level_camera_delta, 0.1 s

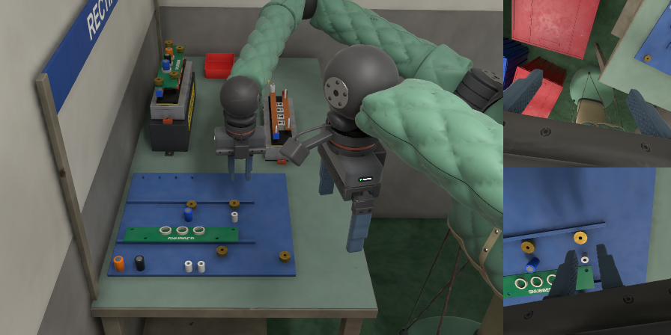R -14 769 975, 0 100 0, 100 0 9, 26. L 134 508 559, 0 100 0, -21 0 98, 110. Base. Camera 876, 1 61 79, 100 -2 0

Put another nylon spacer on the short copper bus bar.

R491531460499504500500 L500500499 B500500500
